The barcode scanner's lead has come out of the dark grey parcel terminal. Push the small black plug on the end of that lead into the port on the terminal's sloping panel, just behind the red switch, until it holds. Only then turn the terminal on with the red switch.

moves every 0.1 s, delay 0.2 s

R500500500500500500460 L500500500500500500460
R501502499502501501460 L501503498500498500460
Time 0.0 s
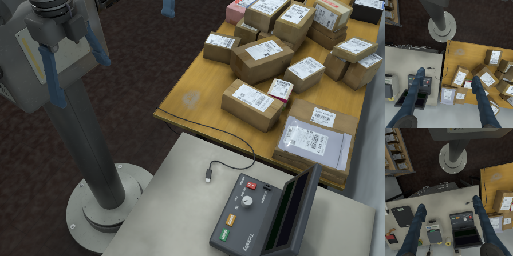C552 R444609365500600500547500588124e398570301 L495601430500600500547500588124e510571505

R503506499504503502460 L502508495500495500460
R506512497508506503500 L503514490500491500500e503502496
R509517496511509505460 L505521486500488500460e504504494
R511521495514512506460 L506526483500485500460
R512523494516514507460 L507530481500482500460
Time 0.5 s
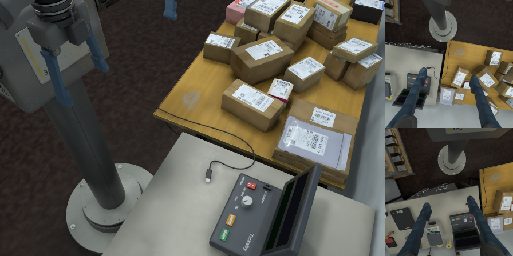C552 R446611365498600505550496586084e398575299 L496603429500600500541500591089e511571504

R514525494518515508460 L507533479500480500460
R514526494519515508460 L507534478500479500460
R515527494519515508484 L508534477499479500463
R515527494519515508500 L508535477499479500500
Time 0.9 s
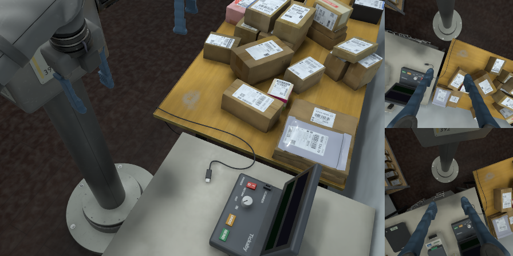C552 R449618363492597524563487576044e398588294 L498613423500600500523500597061e515576499

R515527494518515508500 L508535478499479500500
R515526494519515508500 L508535478500479500500
R515526493518515508500 L508534478500479500500
R515526493519515508500 L508534478500480500500
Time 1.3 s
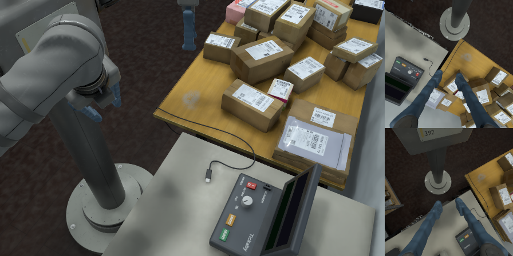C552 R454627361489589545576478561036e396603290 L500624415500600500500500600036e519582493

R515526493519515508500 L508534478500480500500
R516526493519516508500 L508535478499479500500
R516526493519516508500 L508535477499479499500
R516525493518516508500 L508535478499479499500
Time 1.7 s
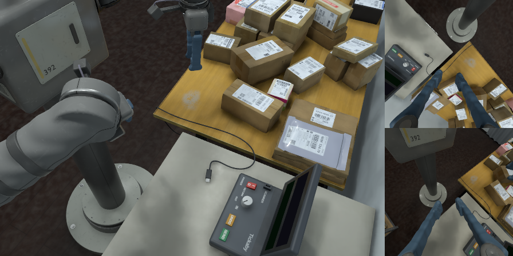C552 R459635359491577564587475543036e392616288 L503635408500600500477499597036e522588487

R516525493518515508500 L508534478500479499500
R516525493518515508500 L508534478500479500500
R516526493519515508500 L507534478500479500500
R516526492519516508500 L508534477499479500500
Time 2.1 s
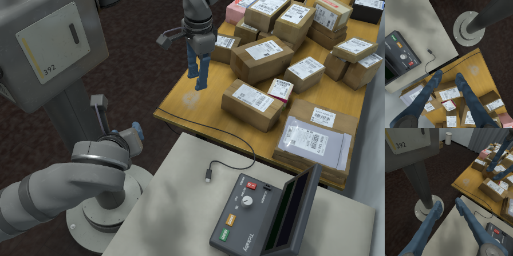C552 R464643357497561579595477522036e387628288 L505646401500600500455500589036e524594481

R516526492519516508500 L507534477499479500500
R516525492519515508500 L508535477499479500500
R516525492519515508500 L508535478500480500500e503527480
R517525492519515508500 L508535478500480500500
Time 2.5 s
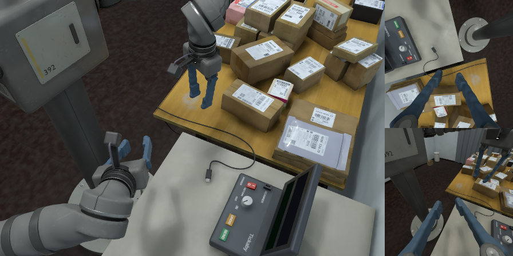C552 R469651354507544590599483501036e383639290 L508657394500600500435500576036e525601474

R517525492518516509500 L508534478500479499500
R517526492518516509500 L508534478500479499500
R517525491518516508500 L508534478500479499500
R517526491519515508500 L508535478499479500500
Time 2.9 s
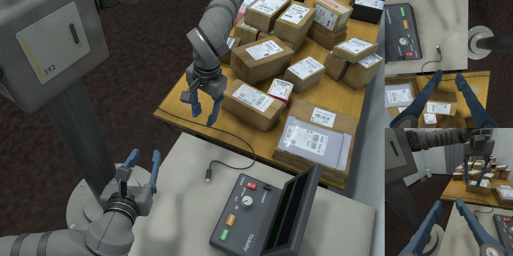C552 R475659352519526595598494482036e379649293 L510668387500600500420499560036e525609468

R517525491519516508500 L507536477499479500500
R517526491519516508500 L508539478499479500500
R517526490519516508500 L507544479500481499500
R517526490519515508500 L507550481500482499500
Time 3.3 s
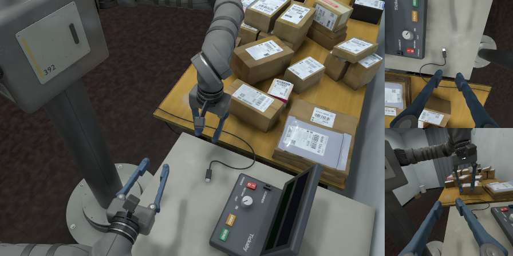C552 R480667349533508594594508466036e375659298 L513679380499600500408499539036e525617461

R516524491518515508500 L505552485500486499500
R514522491516513507500 L504549489499490500500
R512518493513511506500 L502542494499494500500e494529496
R510516494510509505500 L501534497e495524499
